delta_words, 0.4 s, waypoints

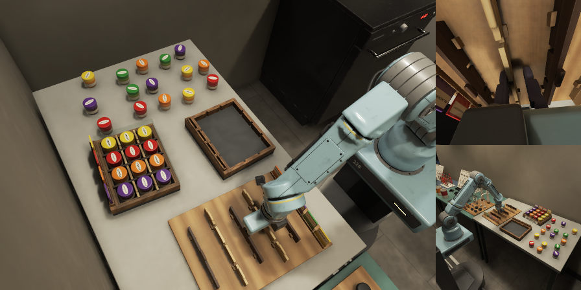R 207 829 289, 0 100 0, -88 0 -48, 23. Base. Camera 861, 8 84 54, 100 -9 0

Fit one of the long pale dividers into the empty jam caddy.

R left 1 tipaway 0 close 23
